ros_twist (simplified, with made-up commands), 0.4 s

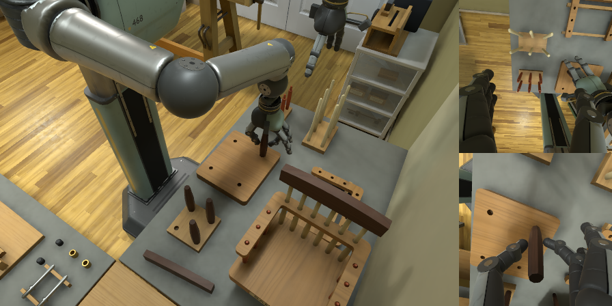R 457 47 97, 0 1 -100, 92 39 0, 24, tips 0 -21 144, 23 78 145, 0 20 147, -23 78 145. L 513 227 317, 0 0 -100, 0 -100 0, 126, tips 0 76 145, 23 -74 147, 0 -74 147, -23 -74 147. Base. Camera 694 -522 823, -33 52 -79, 84 54 0

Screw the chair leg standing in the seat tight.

right_twist: {linear: {x: -0.001, y: 0.000, z: 0.000}, angular: {x: 0.00, y: 0.00, z: 0.87}}
right_gripper: {position: 0.032}
right_thumb: {thumb_x: 0.000, thumb_y: -0.003, thumb_z: 0.000}
right_index: {index_x: 0.000, index_y: 0.046, index_z: -0.029}
right_middle: {middle_x: 0.000, middle_y: 0.005, middle_z: 0.000}
right_ring: {ring_x: 0.000, ring_y: 0.043, ring_z: -0.030}
left_twist: {linear: {x: 0.000, y: 0.000, z: 0.000}, angular: {x: 0.00, y: 0.00, z: 0.00}}
left_gripper: {position: 0.126}
left_thumb: {thumb_x: 0.000, thumb_y: 0.000, thumb_z: 0.000}
left_index: {index_x: 0.000, index_y: 0.000, index_z: 0.000}
left_middle: {middle_x: 0.000, middle_y: 0.000, middle_z: 0.000}
left_ring: {ring_x: 0.000, ring_y: 0.000, ring_z: 0.000}
cmd_vel: {linear: {x: 0.000, y: 0.000}, angular: {z: 0.000}}
